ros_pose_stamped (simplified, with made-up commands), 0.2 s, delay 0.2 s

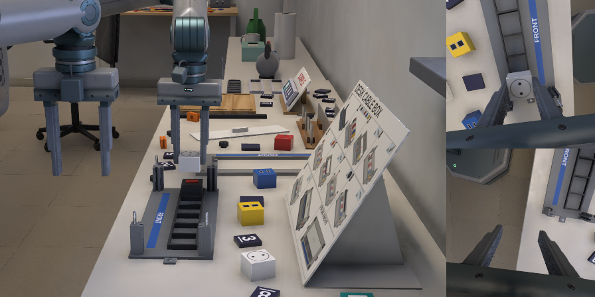R 445 -342 176, 0 1 -100, 99 11 0, 70. L 574 -30 104, -1 2 -100, -100 -7 1, 44. Base. Camera 819 -1407 533, -12 95 -28, 99 13 0
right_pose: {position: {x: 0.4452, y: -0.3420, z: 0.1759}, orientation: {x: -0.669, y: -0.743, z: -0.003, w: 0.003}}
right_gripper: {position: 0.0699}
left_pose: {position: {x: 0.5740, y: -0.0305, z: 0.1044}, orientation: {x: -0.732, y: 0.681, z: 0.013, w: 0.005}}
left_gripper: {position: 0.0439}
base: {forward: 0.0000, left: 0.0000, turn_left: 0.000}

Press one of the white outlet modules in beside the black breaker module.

right_pose: {position: {x: 0.4452, y: -0.3411, z: 0.1762}, orientation: {x: -0.669, y: -0.744, z: -0.002, w: 0.002}}
left_pose: {position: {x: 0.5769, y: -0.0527, z: 0.0519}, orientation: {x: -0.742, y: 0.671, z: 0.009, w: 0.004}}
left_gripper: {position: 0.0340}
